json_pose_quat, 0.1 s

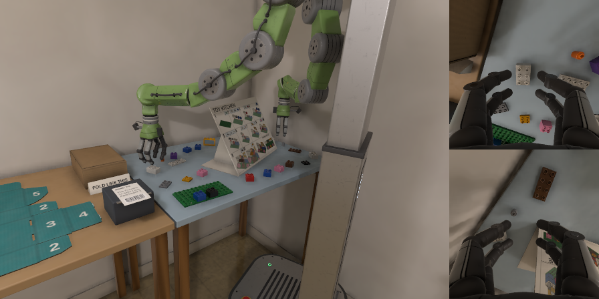R 260 -415 86, 0 0 -100, -38 93 1, 41, tips 19 -29 146, 18 29 147, -18 29 147, -18 -29 147. L 565 215 61, 0 0 -100, 9 -100 0, 42, tips 18 29 147, 18 -29 147, -18 -29 147, -18 29 147. Base. Camera -203 920 467, 49 -80 -34, -85 -53 3
{"right": {"position": [0.260, -0.415, 0.086], "rotation": [0.001, 0.192, -0.981, -0.002], "gripper": 0.041, "thumb": [0.019, -0.029, 0.146], "index": [0.018, 0.029, 0.147], "middle": [-0.018, 0.029, 0.147], "ring": [-0.018, -0.029, 0.147]}, "left": {"position": [0.565, 0.215, 0.061], "rotation": [0.002, 0.999, 0.045, -0.001], "gripper": 0.042, "thumb": [0.018, 0.029, 0.147], "index": [0.018, -0.029, 0.147], "middle": [-0.018, -0.029, 0.147], "ring": [-0.018, 0.029, 0.147]}, "base": [0.000, 0.000, 0.000]}

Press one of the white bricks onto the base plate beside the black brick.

{"right": {"index": [0.018, 0.029, 0.146]}, "left": {"position": [0.566, 0.216, 0.052], "rotation": [0.000, 0.999, 0.043, -0.001], "gripper": 0.041, "index": [0.018, -0.028, 0.147], "middle": [-0.018, -0.028, 0.147], "ring": [-0.018, 0.028, 0.147]}}
